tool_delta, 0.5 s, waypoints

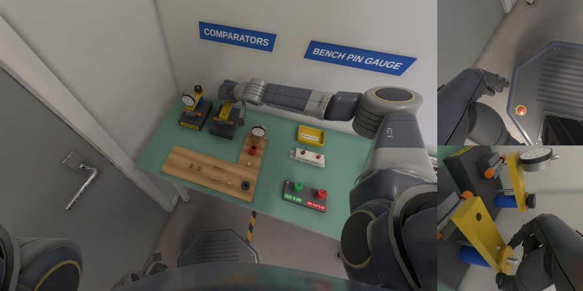R 50 541 577, 21 76 61, -94 0 33, 23, tips 14 21 124, 15 73 125, 6 45 63, -10 43 56, -22 42 51. L -211 918 -80, 58 74 -34, 51 -66 -55, 96, tips 15 12 123, 21 -106 124, 4 -106 125, -13 -107 122, -28 -104 102. Base. Head -4 58. Camera 1514, 0 85 53, 100 0 0

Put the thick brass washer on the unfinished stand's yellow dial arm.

R500500500500500500515t501487500i500513500m500499505r500498504l500499504 Lm500500500 B500500500 E500500
